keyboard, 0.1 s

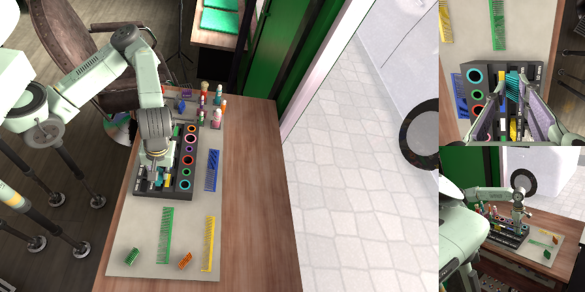R -77 680 351, 0 100 0, -100 0 2, 22. Base. Camera 798, 13 81 57, 99 -16 0

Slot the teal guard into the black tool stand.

> a1 f4 x6
